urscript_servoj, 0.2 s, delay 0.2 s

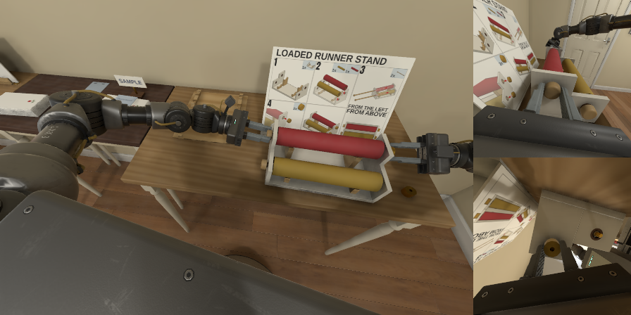R joints 80 44 -102 49 -57 88 -14, 579 -314 96, -11 98 -15, -87 -17 -46, 30. L joints 68 45 -94 102 -2 23 -120, 535 57 95, 12 -98 -14, -99 -11 -9, 31. Torso joints 647. Base. Camera 120 22 527, 56 18 -81, 31 -95 0
servoj([1.4040, 0.7615, -1.7796, 0.8523, -0.9960, 1.5416, -0.2386]) # right
rq_move(186) # right
servoj([1.1933, 0.7812, -1.6425, 1.7830, -0.0263, 0.4004, -2.0869]) # left
rq_move(184) # left
set_torso([0.647])
set_base([0.000, 0.000, 0.0000])

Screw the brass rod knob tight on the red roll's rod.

servoj([1.4408, 0.6754, -1.9208, 0.7305, -1.1806, 1.6784, 0.3754]) # right
rq_move(198) # right
servoj([1.2543, 0.7745, -1.7415, 1.7793, 0.0465, 0.4083, -2.5223]) # left
rq_move(196) # left
set_base([0.000, 0.000, 0.0002])
